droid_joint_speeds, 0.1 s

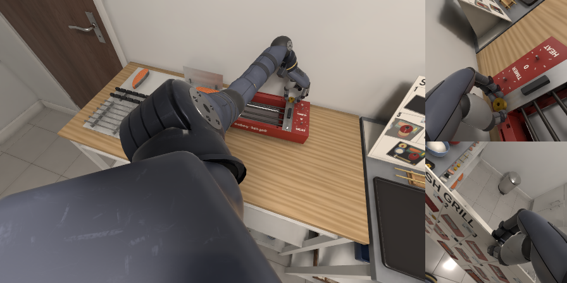R joints -4 124 7 125 93 -68 85, 417 -375 334, -16 14 -98, 73 -65 -21, 0, tips 16 39 124, 21 54 125, 5 50 126, -13 46 121, -27 50 109. L joints 35 38 16 54 53 -84 -65, 567 535 85, 0 0 -100, -83 55 0, 21, tips 15 -27 125, 24 -62 125, 6 -64 125, -10 -43 56, -22 -42 51. Torso joints 796. Base. Head 73 56. Camera 72 68 646, 17 53 -83, 95 -30 0

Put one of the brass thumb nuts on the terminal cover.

[-0.03, 0.00, 0.01, -0.02, 0.00, 0.01, -0.01, 1.00, 0.000, 0.000, 0.000, 0.000, 0.000, 0.000, 0.000, 0.000, 0.000, 0.000, 0.000, 0.000, 0.000, 0.000, 0.000, -0.56, -0.33, 0.18, 1.06, -1.08, 0.53, 2.24, 0.72, 0.003, 0.011, 0.000, 0.000, 0.000, 0.000, 0.000, 0.000, 0.000, 0.000, 0.000, 0.000, 0.000, 0.000, 0.000, 0.000, 0.000, 0.000, 0.00, 0.00, 0.00]
